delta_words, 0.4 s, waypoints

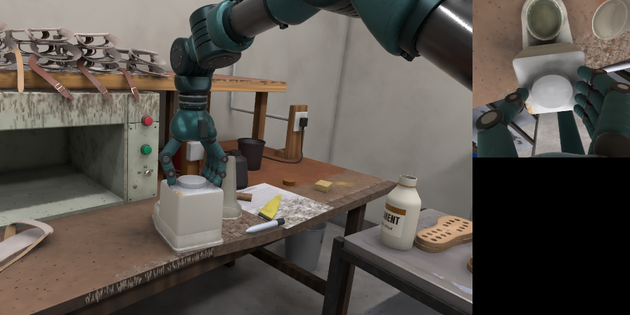R -79 237 753, 3 100 1, 90 -3 44, 70, tips 0 -44 144, 35 44 146, 12 44 147, -12 44 147, -35 45 147. Camera 383, 2 24 97, 100 -8 0

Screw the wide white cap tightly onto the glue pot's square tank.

R down 1 close 4t500501500i500497500m500497500r500495500l500495500
